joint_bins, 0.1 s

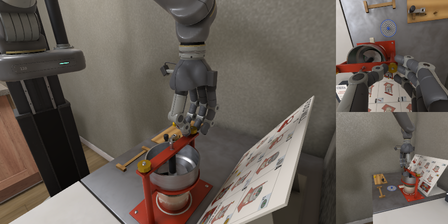R joints -8 54 23 79 -40 61 -71, 664 248 196, 0 0 -100, -1 100 0, 22, tips 0 -22 176, 30 15 177, 0 24 178, -30 16 176. Torso joints 897. Base. Camera 943 -73 426, -69 59 -41, 67 74 -5

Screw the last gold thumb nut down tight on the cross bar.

123 127 120 128 136 127 165 12 128 127 128 128 128 128 128 128 128 128 128 128 128 128 128 128
